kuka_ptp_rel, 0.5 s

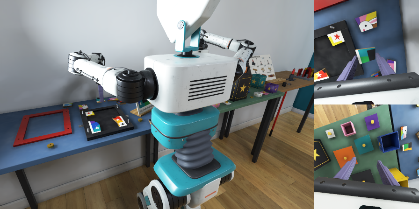R joints 124 64 -108 91 -75 103 -129, 450 -400 1029, 0 0 -100, 43 90 0, 74. L joints 98 27 -105 56 -78 84 110, 609 245 887, 1 1 -100, 99 -14 1, 62. Torso joints 313. Base. Camera -468 424 1323, 79 -44 -42, -48 -88 3

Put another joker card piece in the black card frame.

R: PTP_REL {A1 -0.09, A2 0.03, A3 -0.04, A4 -0.02, A5 -0.04, A6 -0.10, A7 -0.06}
L: PTP_REL {A1 7.15, A2 21.17, A3 -3.93, A4 40.26, A5 -3.11, A6 -2.76, A7 19.11}
L: GRIP(56.3)
